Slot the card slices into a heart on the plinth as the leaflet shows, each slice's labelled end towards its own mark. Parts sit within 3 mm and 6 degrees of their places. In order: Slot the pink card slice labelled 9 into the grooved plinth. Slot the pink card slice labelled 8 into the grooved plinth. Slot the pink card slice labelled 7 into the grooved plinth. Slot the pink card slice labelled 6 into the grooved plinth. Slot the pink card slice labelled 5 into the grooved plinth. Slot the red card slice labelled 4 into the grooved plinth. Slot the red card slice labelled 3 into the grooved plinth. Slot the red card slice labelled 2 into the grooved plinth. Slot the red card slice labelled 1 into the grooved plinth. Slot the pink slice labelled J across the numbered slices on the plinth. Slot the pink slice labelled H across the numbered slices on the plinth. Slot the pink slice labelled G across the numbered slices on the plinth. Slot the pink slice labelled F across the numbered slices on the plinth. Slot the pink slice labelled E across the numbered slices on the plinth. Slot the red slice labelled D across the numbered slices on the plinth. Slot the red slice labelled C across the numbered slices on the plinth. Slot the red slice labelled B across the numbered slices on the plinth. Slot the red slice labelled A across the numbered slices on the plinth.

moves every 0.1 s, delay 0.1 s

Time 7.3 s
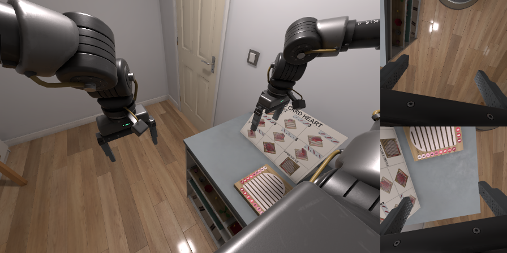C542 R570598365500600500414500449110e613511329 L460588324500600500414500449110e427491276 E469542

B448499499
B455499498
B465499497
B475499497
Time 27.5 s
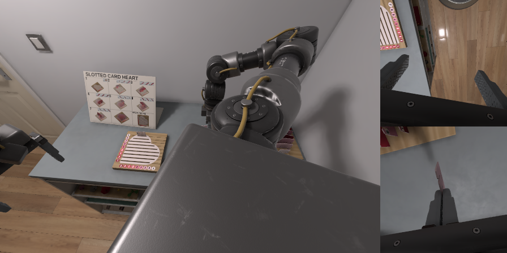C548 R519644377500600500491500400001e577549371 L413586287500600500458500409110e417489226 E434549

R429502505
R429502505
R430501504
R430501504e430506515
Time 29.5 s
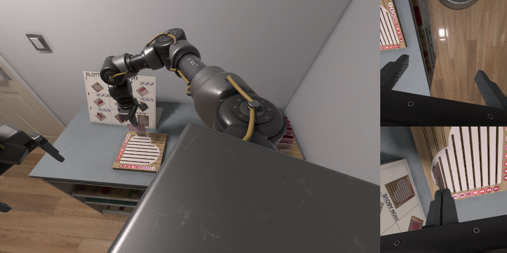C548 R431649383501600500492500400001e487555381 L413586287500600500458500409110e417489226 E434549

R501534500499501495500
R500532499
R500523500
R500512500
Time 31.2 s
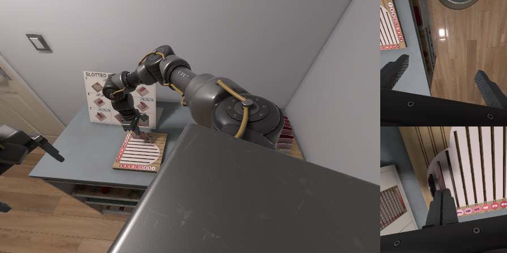C548 R430665383506600499491499400001e478566376 L413586287500600500459500409110e417489226 E434549

R501506500501500505500
R501506500500500504510
R500505500500500503507
hold
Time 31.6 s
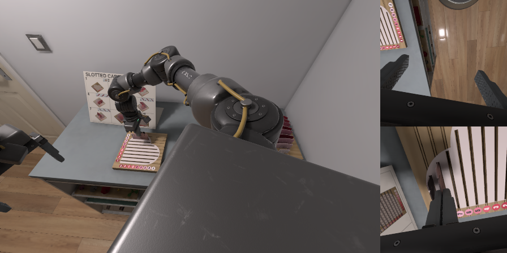C548 R431667383500600499491499400001e482567378 L413586287500600500458500409110e417489226 E434549

hold
hold
R501499499
hold
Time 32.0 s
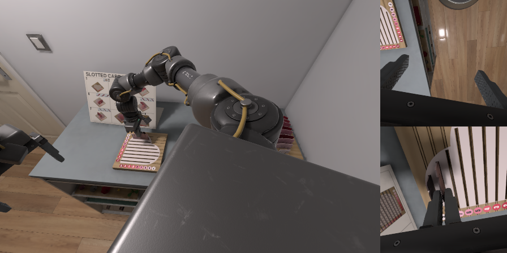C548 R431668383499600499491499400006e483567378 L413586287500600500459500409110e418489226 E434549

hold
hold
R500489500e501490502
R501475500
R508459500
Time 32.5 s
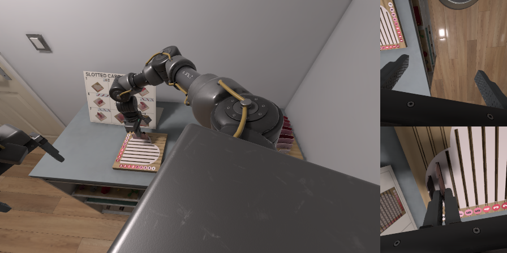C548 R431667383500600499491499400006e484566379 L413586287500600500459500409110e418489226 E434549

R519452499
R540459499
R560475498500500499518
R573490498e568491515
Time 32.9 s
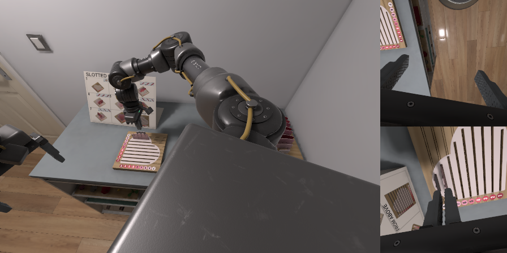C548 R438651383499600500491500400006e494557384 L413587287500600500458500409110e418489226 E434549

R576496498e571494510
R575500498e571496505
R576500497
R574500496
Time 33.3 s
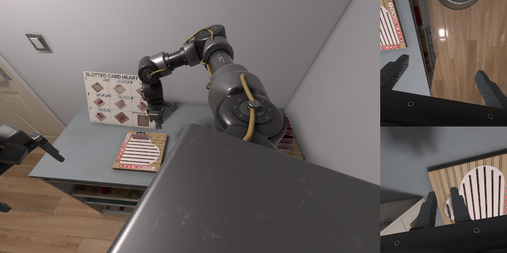C549 R466648382500600500491500400024e521554388 L413586287500600500458500409110e417489226 E434549

R575500497
R576500497
R575500498
R574500497
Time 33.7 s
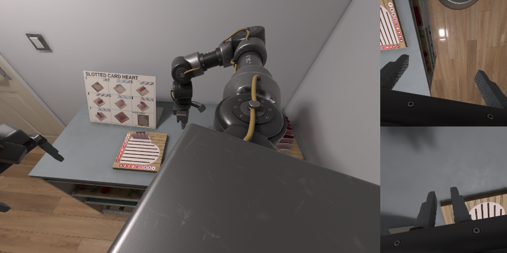C548 R496647381500600500491500400024e551554384 L413586287500600500458500409110e418489226 E434549

R574500497
R573499497e565495457
R573500497e561495453
R573500497e554496450
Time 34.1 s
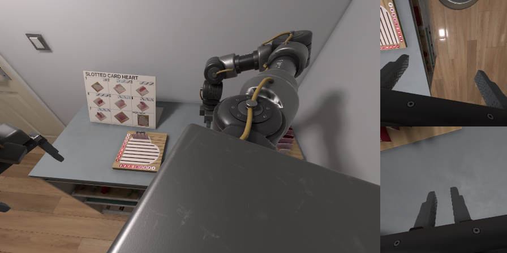C548 R525647380500600500491500400024e578552369 L413586287500600500459500409110e418489226 E434549

R574500497e549493449
R571500498500500500500e541491451
R566500498e532491456
R554500498e522493466
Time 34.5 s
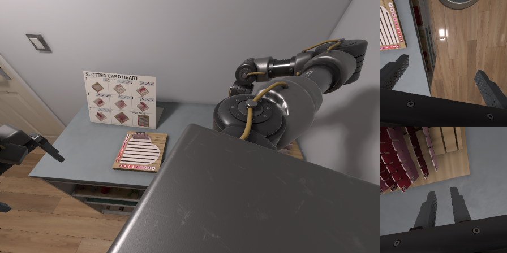C548 R553648379500600500491500400024e598550350 L413586287500600500459500409110e417489226 E434549

R539499498e513496477
R520499500
hold
hold
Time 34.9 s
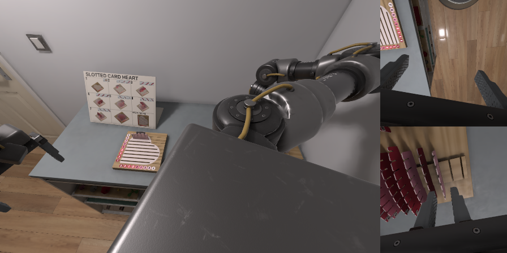C548 R570648379500600500491500400024e605548339 L413586287500600500458500409110e417489226 E434549

R499500500
hold
R500505501
R500514503
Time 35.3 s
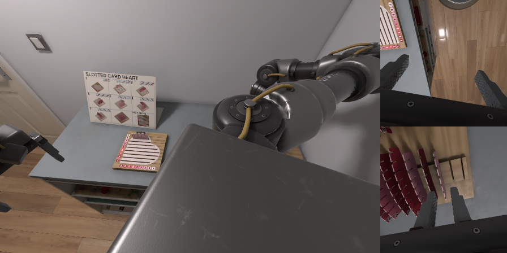C548 R570648379500600500491500400024e605548339 L413586287500600500459500409110e418489226 E434549

R500527505
R500538505
R500539503e493524510
R500532500e495521506
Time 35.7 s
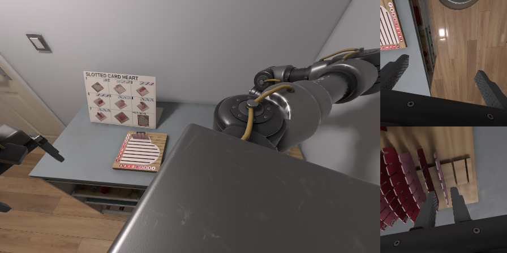C548 R570657380500600500491500400024e603553342 L413586287500600500459500409110e418489226 E434549

R500520499e497514503
Re498506502
hold
hold
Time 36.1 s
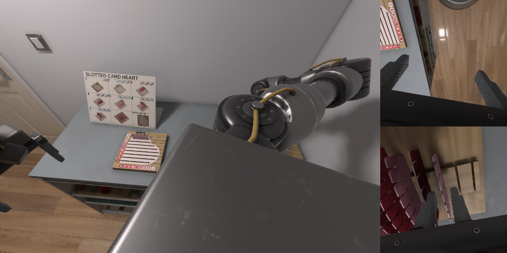C548 R570667380500600500491500400024e601559344 L413586287500600500458500409110e417489226 E434549

R500500500500500500476
hold
hold
hold
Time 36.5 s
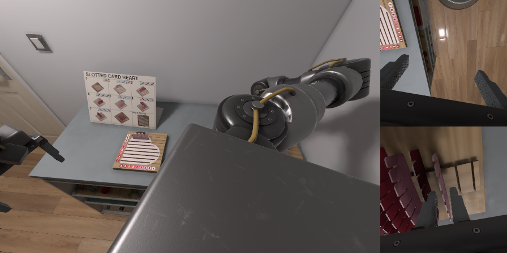C548 R570667381500600500491500400014e602559344 L413587287500600500459500409110e417489226 E434549

hold
hold
hold
hold
R500489500
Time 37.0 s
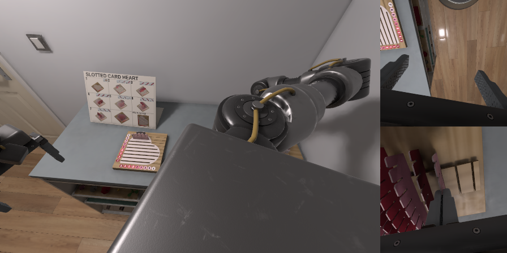C548 R570667381500600500491500400001e602559344 L413586287500600500458500409110e417489226 E434549

R500476500
R500459499
R497449499e506473490 Le500500500
R481450499e500477499
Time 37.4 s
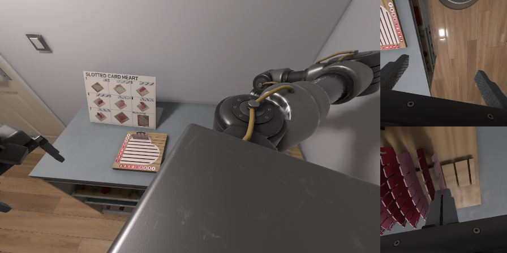C549 R570656380500600500491500400001e603554342 L413586287500600500458500409110e417489226 E434549

R461460499e492484513
R443477500e477490533
R432491500e467492545
R428501499e460499550
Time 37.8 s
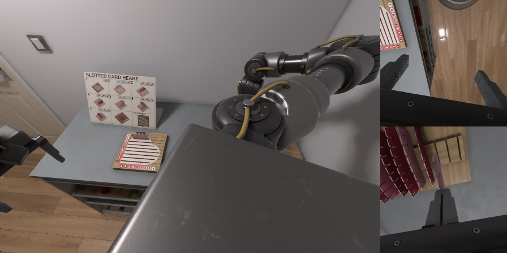C548 R554642381500600500491500400001e600546347 L413587287500600500459500409110e417489227 E434549

R427502498e453508550
R429501498e449512547
R429501498e446514545
R428501498
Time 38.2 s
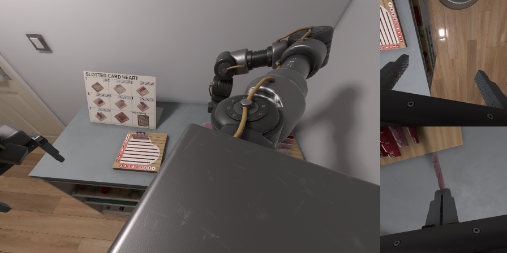C548 R526643380500600500491500400001e583548366 L413586287500600500458500409110e418489226 E434549

R428501499500499500500
R429502498
R428502498
R429501498
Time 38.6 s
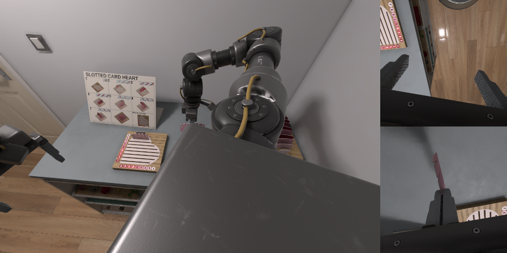C549 R498644379500600499492499400001e558553381 L413587287500600500459500409110e418489226 E434549

R429501498e430507515
R429501498e428502510
R429501498e427495505
R429501498e429495499
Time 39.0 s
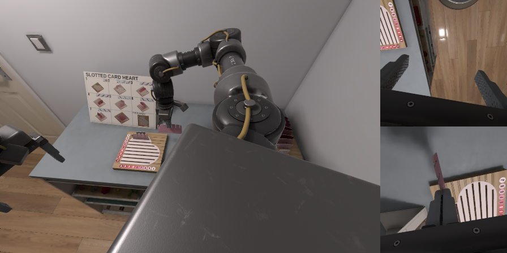C548 R470644378500600499492499400001e529556388 L413587287500600500459500409110e417489226 E434549

R430500498e430495494
R432501498
R437502498e438498486
R449501498e451494485
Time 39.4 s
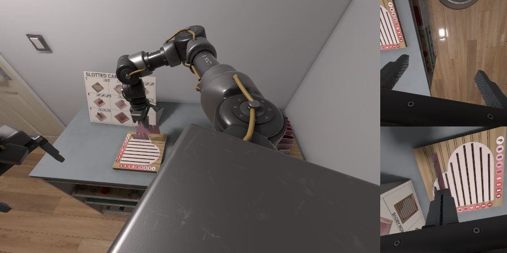C548 R443645378500600499492499400001e502554386 L413587287500600500459500409110e418489226 E434549

R463500499501500501500e465495488
R481499500e481497494
R494500500
hold
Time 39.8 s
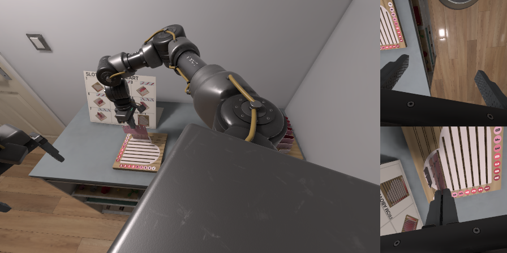C548 R430645378500600500492500400001e486553381 L413587287500600500459500409110e418489226 E434549

hold
R500500500
R499504500
R499513500500500498500
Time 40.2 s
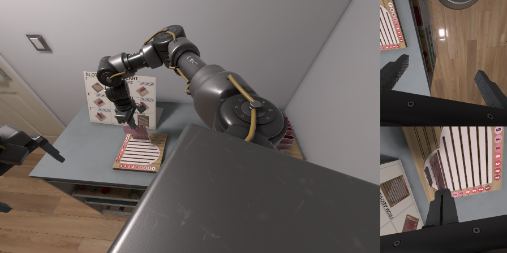C548 R430645378500600500492500400001e486553381 L413587287500600500459500409110e417489226 E434549

R500523500500500497500
R500532500500500496500
R500534501500500497500
R500528500
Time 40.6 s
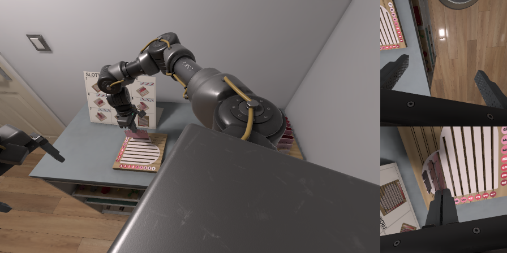C548 R430655378504600500492500400001e482557379 L413587287500600500458500409110e417489226 E434549

R501518500
hold
hold
hold
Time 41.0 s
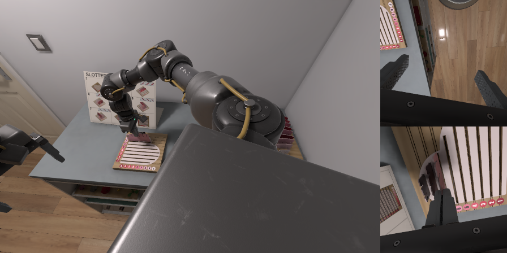C548 R430661378505600500492500400001e480562378 L413587287500600500458500409110e417489226 E434549

hold
hold
R499502500
R499505499
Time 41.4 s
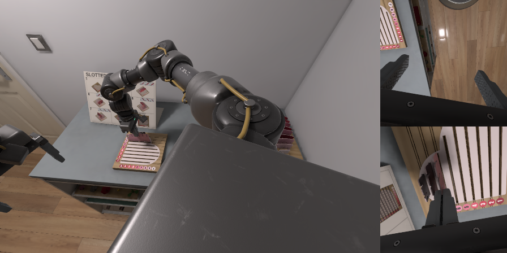C548 R430661378504600500492500400001e480562378 L413587287500600500459500409110e418489226 E434549

R500506499
R500505499
R498503500
R497502500
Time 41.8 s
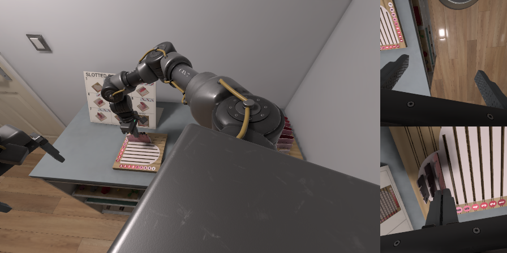C548 R430663378504600500492500400001e480563377 L413587287500600500459500409110e417489226 E434549

R498502500500500501500
R499504499500500503500
R500505499500500504500
R500506500
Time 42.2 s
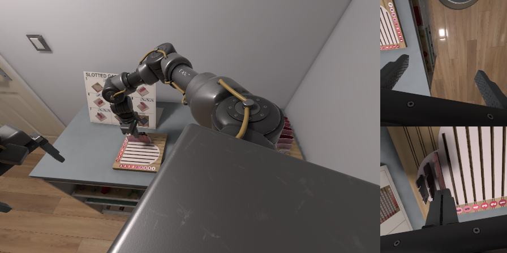C548 R430665378503600500491500400001e480564377 L413587287500600500459500409110e417489226 E434549

R500506500500500503510
R500504500500500502507
hold
hold
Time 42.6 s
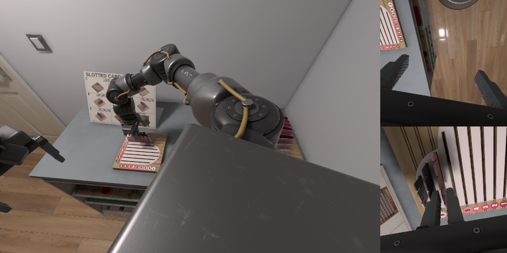C548 R430667378500600500491500400010e483566378 L413587287500600500458500409110e418489226 E434549

hold
hold
hold
hold
R500490499
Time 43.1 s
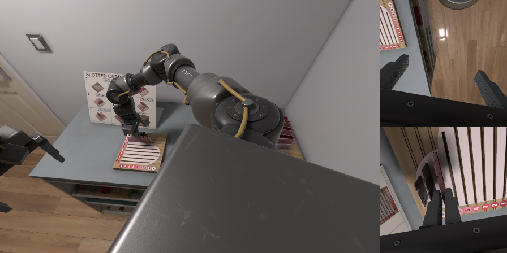C548 R430666378499600500491500400007e482565378 L413587287500600500459500409110e417489226 E434549

R501478500
R506463501e510474508
R516457501e521470511
R536462503e540475516
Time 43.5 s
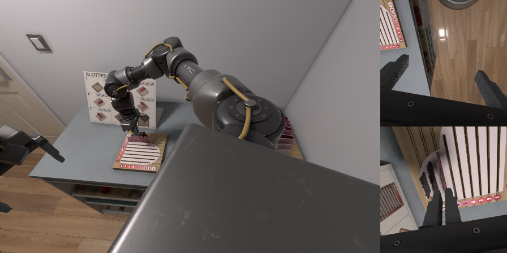C548 R431657378499600500491500400007e485561380 L413587287500600500459500409110e418489226 E434549

R554475506500500499517
R567488508
R569495508
R569499508
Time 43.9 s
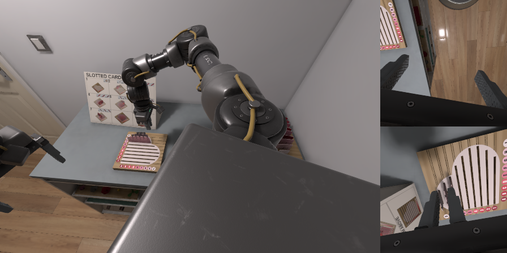C548 R452648380500600500491500400022e504554386 L413587287500600500458500409110e417489226 E434549

R569500507
R569500507
R569499507
R570499507
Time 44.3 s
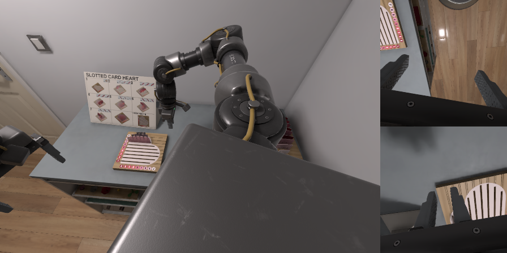C548 R479648383500600500491500400024e531554388 L413587287500600500459500409110e417489226 E434549

R568500507
R568500507e567502476
R568500507e564505471
R569500507499500500500
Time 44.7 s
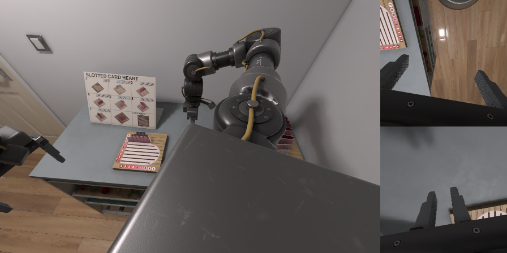C548 R506647386500600500491500400024e558553381 L413587287500600500458500409110e417489226 E434549

R567499507
R569499507e550492465
R568499507
R569499508
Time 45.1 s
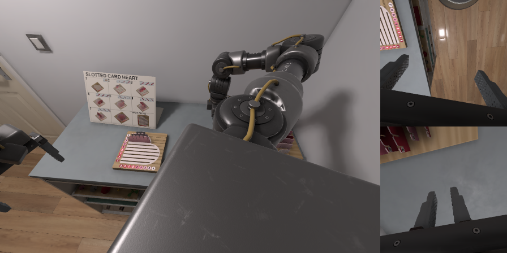C548 R533647389499600499492499400024e581553367 L413586287500600500459500409110e417489226 E434549

R567500508
R565499507e527494469
R559499506e522496473
R548499505
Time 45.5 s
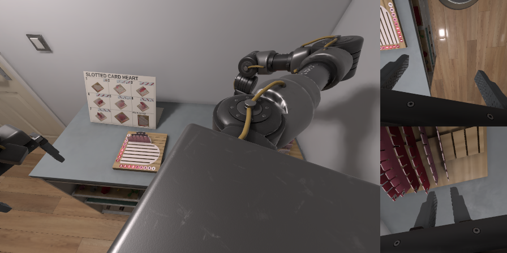C548 R559647392499600499492499400024e594549354 L413586287500600500458500409110e417489226 E434549

R535500504
R518500502
R507500500
hold
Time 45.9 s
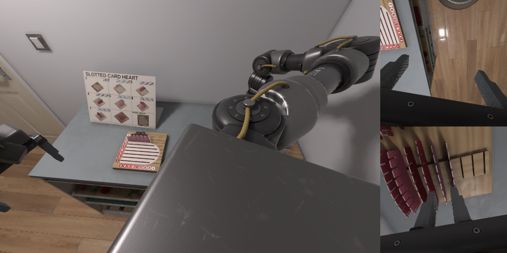C548 R571646394499600500492499400024e599547348 L413586287500600500458500409110e418489226 E434549

hold
hold
R500510503
R500521505
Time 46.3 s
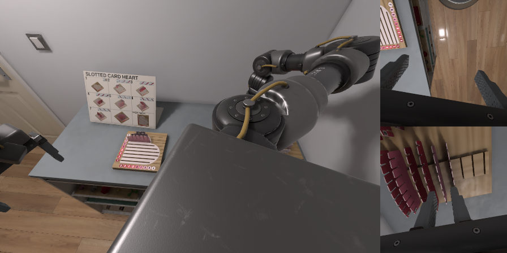C548 R572646394500600500492500400024e599547348 L413586287500600500459500409110e418489226 E434549

R499533506
R500539504
R500536502e493520507
R500527500
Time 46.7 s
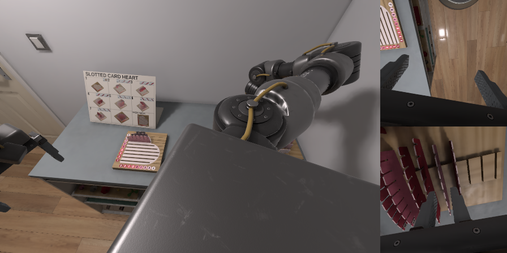C549 R572660395500600499492499400024e596552352 L413586287500600500458500409110e418489226 E434549

R500514499
hold
R500499500
R499499500500500500476
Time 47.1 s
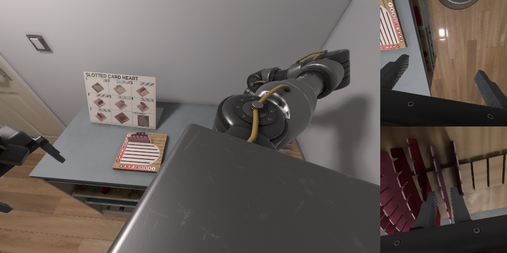C548 R572666396500600500492500400024e595558354 L413587287500600500459500409110e417489226 E434549

hold
hold
hold
hold
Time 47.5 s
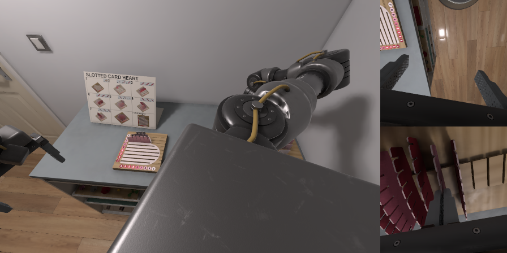C548 R572666396500600499492499400002e595558354 L413587287500600500458500409110e417489226 E434549

hold
hold
hold
R500489500
R500476500
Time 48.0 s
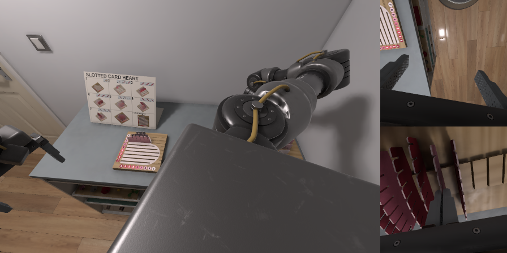C548 R572666396500600499492499400001e595558354 L413587287500600500459500409110e417489226 E434549

R500459499
R497449498
R481450496e504480494
R462461494e497486504
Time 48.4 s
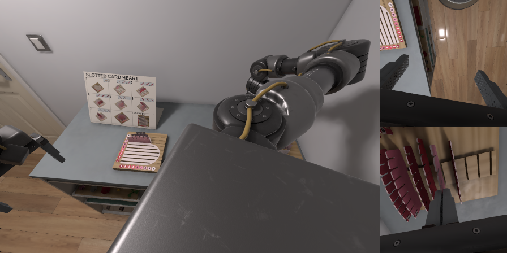C548 R571649395500600500491500400001e597550351 L413587287500600500459500409110e417489226 E434549

R444477491e485487518
R433491490e475494529
R429501488
R428501489500500500500
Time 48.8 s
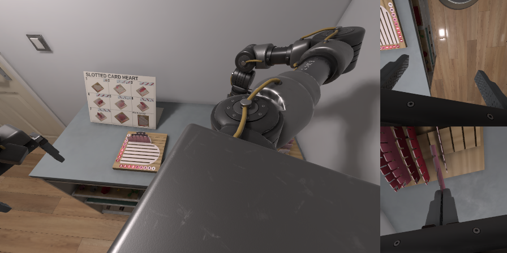C548 R549641392500600500492500400001e593545356 L413586287500600500459500409110e417489226 E434549

R430501488
R430501487
R429501487
R429502488
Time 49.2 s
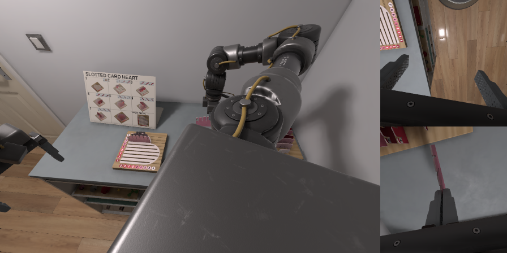C548 R521641387500600500491500400001e577548370 L413586287500600500459500409110e418489226 E434549

R428502488
R429502488
R429501488e432509523
R430501488e431505517
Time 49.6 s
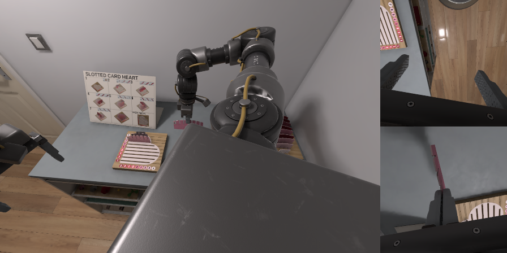C549 R493642382500600500491500400001e553553383 L413586287500600500458500409110e418489226 E434549

R430500488e428503512
R430502487e426498507
R430502487e426490501 Le500501501
R430501489e428488495
